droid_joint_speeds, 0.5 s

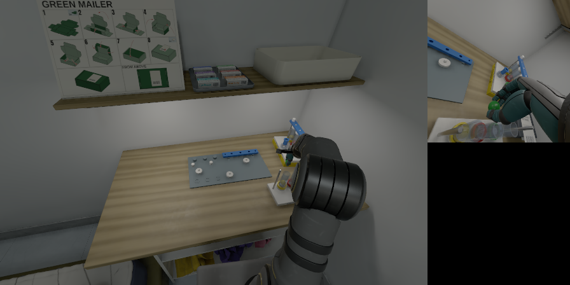R joints 20 19 -12 102 15 23 -15, 503 -239 167, 0 0 -100, 89 -46 0, 18, tips 13 23 105, 18 53 106, 3 54 105. Torso joints 527. Base. Camera 24 150 710, 76 -8 -64, -10 -99 0

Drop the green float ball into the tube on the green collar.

[0.19, 0.21, -0.11, -0.26, 0.06, 0.08, 0.07, 0.96, 0.000, 0.000, 0.000, 0.000, 0.000, 0.000, 0.000, 0.000, 0.000, 0.000, 0.000, 0.000, 0.000]
